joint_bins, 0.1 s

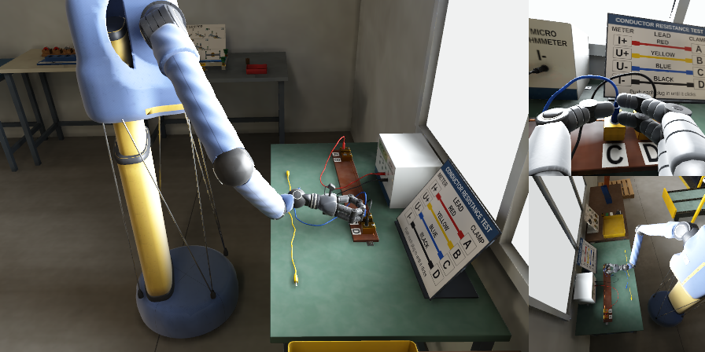R joints 27 56 -89 91 71 -35 146, 734 -538 73, 94 -32 -14, -32 -95 3, 3, tips 0 -16 159, 15 9 160, -15 12 161. Torso joints 927. Base. Camera 100 -1806 1066, 16 84 -52, 98 -21 -3

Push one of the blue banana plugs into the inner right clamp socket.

128 127 128 127 128 128 129 0 128 128 128 128 128 128 128 128 128 128 128 128 128
